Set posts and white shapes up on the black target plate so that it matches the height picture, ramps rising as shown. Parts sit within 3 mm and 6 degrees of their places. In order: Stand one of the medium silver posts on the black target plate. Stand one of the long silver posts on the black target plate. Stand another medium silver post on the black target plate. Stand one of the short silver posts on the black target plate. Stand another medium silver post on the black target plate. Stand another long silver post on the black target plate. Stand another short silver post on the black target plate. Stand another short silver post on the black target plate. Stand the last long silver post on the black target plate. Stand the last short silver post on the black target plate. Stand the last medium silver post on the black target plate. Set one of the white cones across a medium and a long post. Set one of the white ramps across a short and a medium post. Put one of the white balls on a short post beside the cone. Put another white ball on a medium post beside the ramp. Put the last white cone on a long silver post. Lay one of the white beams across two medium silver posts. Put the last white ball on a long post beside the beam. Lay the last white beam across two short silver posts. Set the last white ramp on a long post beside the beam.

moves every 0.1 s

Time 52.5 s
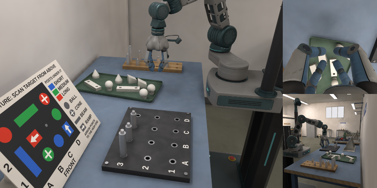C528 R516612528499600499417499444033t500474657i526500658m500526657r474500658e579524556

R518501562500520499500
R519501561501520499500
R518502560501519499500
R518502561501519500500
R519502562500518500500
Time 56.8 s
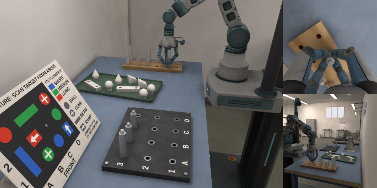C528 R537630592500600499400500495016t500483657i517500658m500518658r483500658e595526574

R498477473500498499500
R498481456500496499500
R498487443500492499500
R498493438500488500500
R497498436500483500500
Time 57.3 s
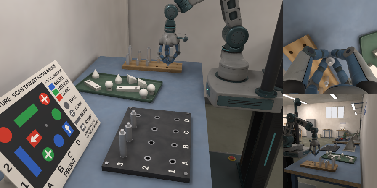C528 R535621568500600500401500484016t500483657i517500658m500518658r483500658e599522567

R497499436500479500500e493501485
R497500436499477499500e490503484
R498499436499477500500
R498500436499477500500
R497500436499477500500
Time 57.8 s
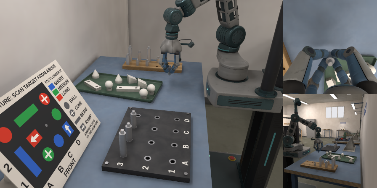C528 R533620534500600500416500446016t500483657i517500658m500518658r483500658e593522559

R497500436500476500500
R497499435500476500500
R497499435499477500500e469502476
R498500436499477500500
R497500436499477500500
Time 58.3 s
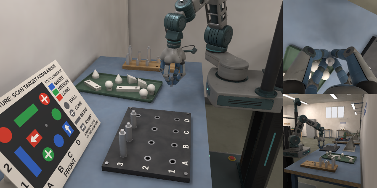C528 R531620500501600500446501416016t500483657i517500658m500518658r483500658e577524546

R498499436500476500500
R498499436500476500500
R497500436499477500500
R497500436499478500500
R497500436499479501500e481519455
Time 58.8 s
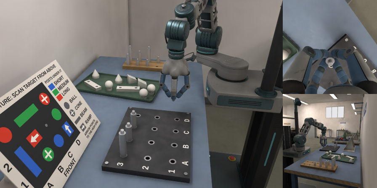C528 R530620466501600501485501401016t500483657i517500658m500518658r483500658e563531524

R497502436499483501500
R498505438499487500500i479501488m500480489r520501489
R498511444499492500500i479501488r520501489
R498517454499496501500i479501488r520501489
R499519472i479501488r520501489
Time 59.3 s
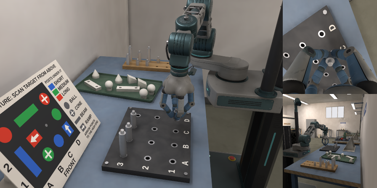C528 R528624436501600501507501400016t500483657i517500658m500518658r483500658e554542500

R499518488i479501488r520501489
R499511498i479501488r520501489
Ri479501488r520501489
R500500500i479501488r520501489
Ri479501488r520501489
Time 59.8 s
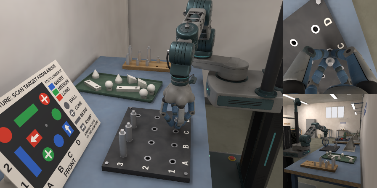C528 R528629433500600500507500400016t500483657i517500658m500518658r483500658e554544497

Ri479501489r520502490
R500501501499500499500i479502489r520502490
R500502501498500499500i479502489r520502490
R499504501498500499500i479502489r520502490
R500505501i479502489r520502490
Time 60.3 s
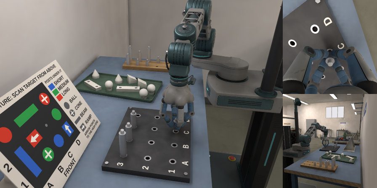C528 R528630433501600498507498400016t500483657i517500658m500518658r483500658e553544498

R500506501i479502489r520502490
R500506500i479502489r520502490
R500506500i479502488r520502489
R500506500i479502488r520502489
R500505500i479502488r520502489
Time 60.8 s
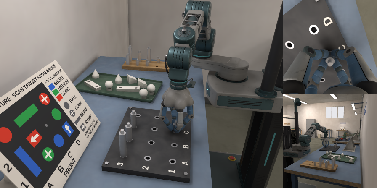C528 R528634433502600498507498400016t500483657i517500658m500518658r483500658e553545497

R500504500i479502489r520502489
Ri479502489r520502490
Ri479502489r520502490
Ri479502489r520502490
Ri479502489r520502489
Ri479502489r520502489
Rt500508496i484502492m500485492r515502492
Rt500503499i494501498m500495498r505501498
Rt500499500i501500500m500501500r499500500
Rt500497500i503500500m500503500r497500500
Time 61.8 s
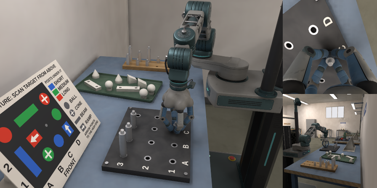C528 R528634433502600498507498400019t500482658i519500659m500520658r481500659e553546497

R500501500t500495500i505500500m500505500r495500500
Rt500491500i509500499m500508499r491500499
Rt500493500i507500499m500506499r493500499
Rt500497500i504500499m500503500r496500500
R500498500r499500500
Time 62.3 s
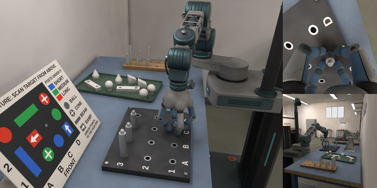C528 R528635433502600498507498400034t500474658i527500658m500526657r473500658e553546497

R500491500i499500500e501500502
R500481501e502498505
R499472505e502490509
R496467512e502486514
R491469529500501500500
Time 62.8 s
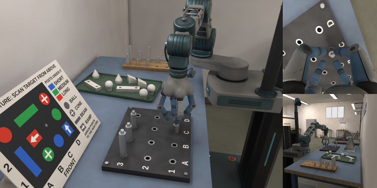C528 R527622436501600498507498400033t500474658i526500658m500526658r473500658e554542501

R486474546500503500500
R483483557501505500500
R481489561501508500500
R481494562501511499500
R481495563500514499500
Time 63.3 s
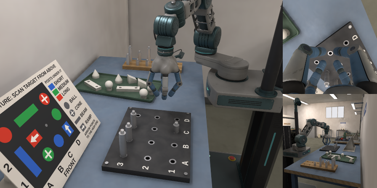C528 R518615467501600498493498400033t500474658i526500658m500526658r473500658e558533523

R480496563501515500500
R480496563501516500500e510495535
R481496563501516500500
R481496563501516500500
R480496562501516500500
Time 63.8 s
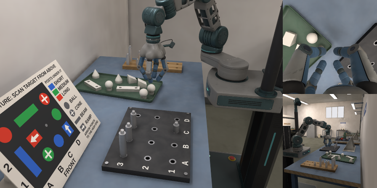C528 R508613500500600498464498407033t500474658i526500658m500526658r473500658e563529542

R480496562501515500500
R481496563501515500500
R481496563501516500500
R481496562501516500500
R480496562501516500500
